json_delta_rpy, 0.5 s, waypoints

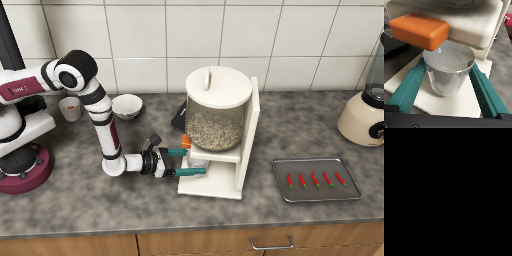R 407 346 71, 49 82 -29, 86 -51 0, 63. Camera 799 -169 808, -46 57 -68, 76 65 3

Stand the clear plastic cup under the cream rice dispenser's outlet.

{"arm": {"position": {"x": 20.0, "y": 35.8, "z": -19.6}, "rotation": {"roll": 0.1, "pitch": 0.1, "yaw": -4.2}, "grip": 0.77}}
